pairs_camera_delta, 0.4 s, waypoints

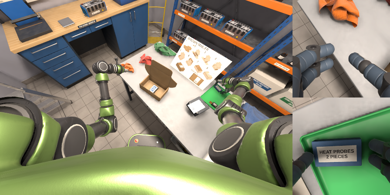R 679 -85 905, 11 32 94, 43 84 -33, 77, tips 0 -48 146, 12 46 147, -12 46 146. L -195 -215 799, 3 -16 99, 100 -3 -4, 20, tips 0 19 146, 12 -18 147, -12 -18 147. Base. Camera 798, 0 -45 -89

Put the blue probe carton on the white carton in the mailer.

R: position x=+3 y=+7 z=-2 rotation rx=-0.1 ry=+0.0 rz=+0.0 grip=+2 thumb thumb_x=+0 thumb_y=+0 thumb_z=+0 index index_x=+0 index_y=+2 index_z=+0 middle middle_x=+0 middle_y=+2 middle_z=+0 | L: position x=+0 y=+0 z=+0 thumb thumb_x=+0 thumb_y=+0 thumb_z=+0 index index_x=+0 index_y=+0 index_z=+0 middle middle_x=+0 middle_y=+0 middle_z=+0 | base forward=+0 left=+0 turn_left=+0.0
